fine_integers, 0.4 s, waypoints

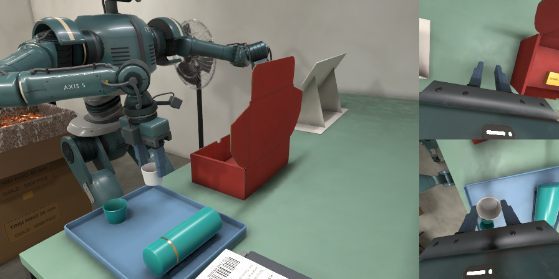R 449 -259 103, 0 10 -100, 100 -2 0, 50. L 508 243 118, 35 -1 -94, -3 -100 0, 26. Base. Camera 934 -671 401, -57 74 -35, 80 60 -3
44915,-25900,10325,-21972,-21456,-1069,5035,50759,24340,11832,30878,-522,5607,2601,0,0,0

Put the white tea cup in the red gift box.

50769,-20434,14028,-21787,-21624,-975,4617,50882,24354,11831,30939,-476,5615,2601,14,-7,-1
